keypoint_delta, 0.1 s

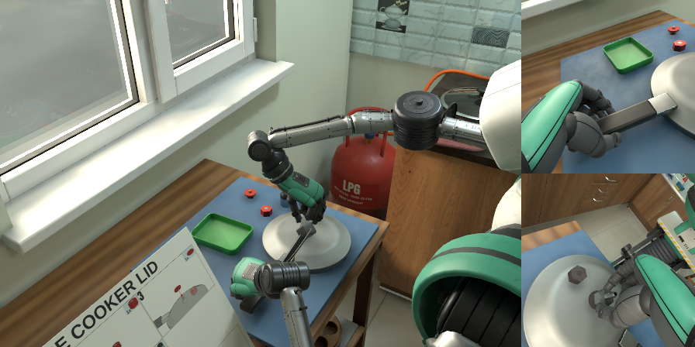R 88 730 890, 0 100 0, 98 0 -22, 10, tips 15 30 124, 15 65 125, 7 45 63, -10 43 56, -22 42 51. L -15 774 725, 19 91 36, 84 4 -55, 26, tips 15 -25 124, 21 -66 125, 4 -66 125, -12 -66 122, -28 -65 109. Base. Camera 819, -1 56 83, 100 3 0

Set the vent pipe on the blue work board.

R501496500509501497489501501t501518494i503483494m500500500r500500500l500500500 L500500500488500509513501492t500468488i499516495m500508497r501504498l501502499 B500500500
